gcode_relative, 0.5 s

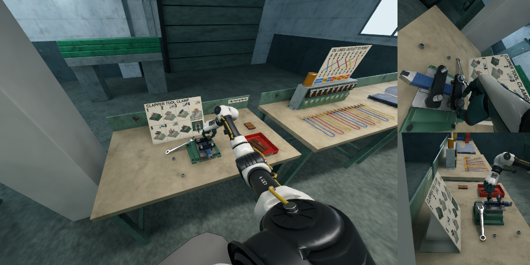R 572 -446 991, 19 -13 -97, 58 81 0, 15, tips 15 26 124, 15 68 125, 7 43 74, -10 40 66, -21 39 60. Base. Camera 64 -51 1568, 64 -41 -65, -53 -85 0

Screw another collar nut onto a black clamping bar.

G91 G1 X-0.4 Y0.1 Z-0.2 A0.0 B0.0 C0.0 S6.7
M100 (thumb) -0.1 5.9 0.0
M100 (index) 0.2 -5.5 0.1
